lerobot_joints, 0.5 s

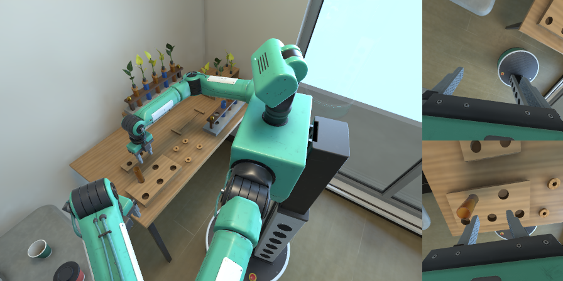R joints 81 9 -87 85 -99 91 -91, 576 63 1025, 0 0 -100, -22 -97 0, 52. L joints 6 92 20 129 108 -108 42, 365 434 1222, 0 0 -100, 0 -100 0, 110. Torso joints 728. Base. Camera 66 548 1852, 23 -62 -75, -94 -35 0
{"right_j1.pos": 81.5, "right_j2.pos": 8.9, "right_j3.pos": -86.7, "right_j4.pos": 85.4, "right_j5.pos": -98.7, "right_j6.pos": 91.4, "right_j7.pos": -90.9, "right_grip.pos": 47, "left_j1.pos": 5.7, "left_j2.pos": 92.0, "left_j3.pos": 19.5, "left_j4.pos": 128.5, "left_j5.pos": 107.8, "left_j6.pos": -108.2, "left_j7.pos": 41.6, "left_grip.pos": 100, "t1.pos": 728.1, "forward.pos": 0.0, "left.pos": 0.0, "turn_left.pos": 0.0}

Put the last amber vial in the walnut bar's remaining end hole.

{"right_j1.pos": 80.8, "right_j2.pos": -0.2, "right_j3.pos": -87.8, "right_j4.pos": 72.6, "right_j5.pos": -99.9, "right_j6.pos": 89.2, "right_j7.pos": -94.4, "right_grip.pos": 47, "left_j1.pos": 5.7, "left_j2.pos": 92.2, "left_j3.pos": 19.6, "left_j4.pos": 128.6, "left_j5.pos": 108.0, "left_j6.pos": -108.0, "left_j7.pos": 41.8, "left_grip.pos": 100, "t1.pos": 728.1, "forward.pos": -0.1, "left.pos": 0.2, "turn_left.pos": 0.0}
